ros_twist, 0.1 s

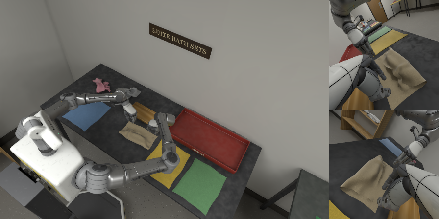R 660 -151 75, -1 0 -100, -11 99 0, 13, tips 15 30 134, 16 71 136, 7 47 80, -11 44 71. L 651 52 76, -9 0 -100, 3 100 0, 13, tips 15 -30 134, 16 -71 135, 6 -47 80, -11 -43 71. Base. Camera -98 -641 1433, 56 30 -77, 53 -85 6

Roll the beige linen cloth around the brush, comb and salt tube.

right_twist: {linear: {x: 0.010, y: 0.014, z: 0.024}, angular: {x: 0.06, y: -0.01, z: -0.35}}
right_gripper: {position: 0.013}
right_thumb: {thumb_x: 0.000, thumb_y: 0.000, thumb_z: 0.000}
right_index: {index_x: 0.000, index_y: 0.000, index_z: 0.000}
right_middle: {middle_x: 0.000, middle_y: 0.000, middle_z: 0.000}
right_ring: {ring_x: 0.000, ring_y: 0.000, ring_z: 0.000}
left_twist: {linear: {x: 0.006, y: -0.005, z: 0.031}, angular: {x: 0.03, y: -0.27, z: -0.01}}
left_gripper: {position: 0.013}
left_thumb: {thumb_x: 0.000, thumb_y: 0.000, thumb_z: 0.000}
left_index: {index_x: 0.000, index_y: 0.000, index_z: 0.000}
left_middle: {middle_x: 0.000, middle_y: 0.000, middle_z: 0.000}
left_ring: {ring_x: 0.000, ring_y: 0.000, ring_z: 0.000}
cmd_vel: {linear: {x: 0.000, y: 0.000}, angular: {z: 0.00}}
